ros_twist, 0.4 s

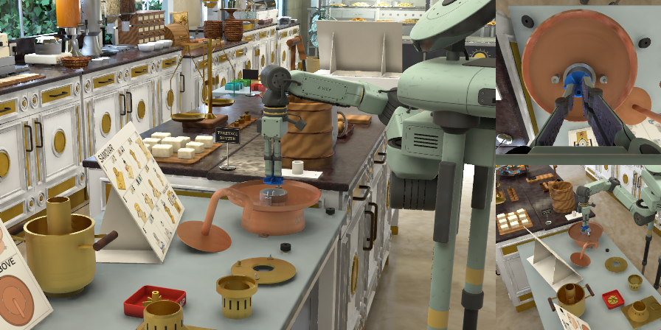R 639 -60 160, 0 0 -100, -26 96 0, 12. Base. Camera -338 1616 668, 52 -82 -25, -84 -54 0

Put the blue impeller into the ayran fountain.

twist: {linear: {x: -0.003, y: 0.006, z: -0.050}, angular: {x: 0.00, y: 0.00, z: 0.00}}
gripper: {position: 0.000}
cmd_vel: {linear: {x: 0.000, y: 0.000}, angular: {z: 0.000}}
